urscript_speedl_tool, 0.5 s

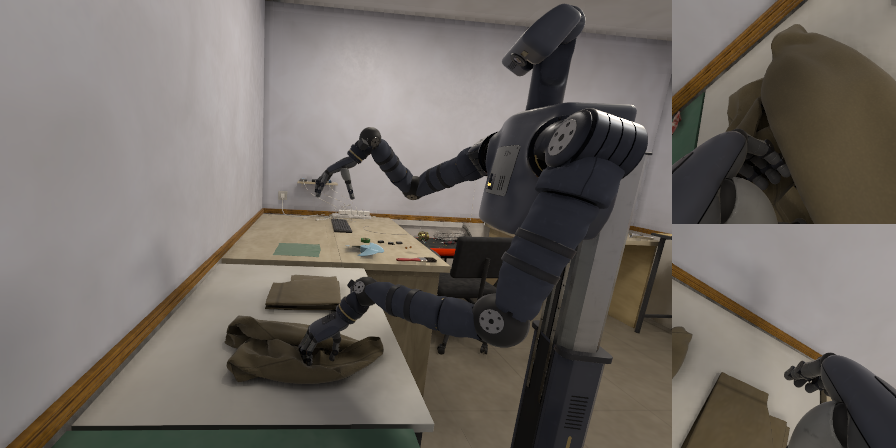R 4 116 1068, 0 100 0, -99 0 11, 96, tips 15 -12 123, 21 106 124, 4 106 125, -13 107 122, -28 104 102. L -10 513 745, 0 100 1, 100 0 9, 44, tips 15 -17 124, 21 -75 125, 4 -76 125, -12 -77 122, -27 -79 109. Base. Camera 532, 1 20 98, 100 -6 0

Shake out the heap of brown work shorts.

speedl(in_tool([0.000, 0.000, 0.000, 0.00, 0.00, 0.00]), a=5) # right
rq_move(0) # right
set_thumb([0.000, 0.000, 0.000]) # right
set_index([0.000, 0.000, 0.000]) # right
set_middle([0.000, 0.000, 0.000]) # right
set_ring([0.000, 0.000, 0.000]) # right
set_little([0.000, 0.000, 0.000]) # right
speedl(in_tool([0.000, 0.000, 0.000, 0.00, 0.00, 0.00]), a=5) # left
rq_move(167) # left
set_thumb([0.001, -0.022, -0.003]) # left
set_index([0.000, 0.016, -0.002]) # left
set_middle([0.000, 0.014, -0.001]) # left
set_ring([0.000, 0.020, 0.000]) # left
set_little([0.000, 0.020, 0.000]) # left
set_base([0.000, 0.000, 0.000])
